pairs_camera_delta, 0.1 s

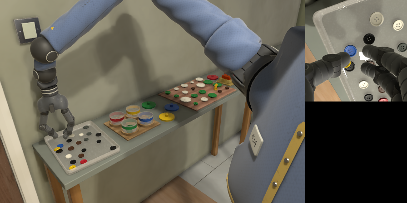R -377 130 1007, 4 90 44, 96 -16 23, 16, tips 0 -20 176, 15 19 178, -15 19 178. Base. Camera 612, -3 -90 -44

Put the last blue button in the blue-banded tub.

position x=-9 y=+15 z=+3 rotation rx=-0.1 ry=-1.9 rz=-0.3 grip=+1 thumb thumb_x=+0 thumb_y=+0 thumb_z=+0 index index_x=+0 index_y=+0 index_z=+0 middle middle_x=+0 middle_y=+0 middle_z=+0 | base forward=+0 left=+0 turn_left=+0.0
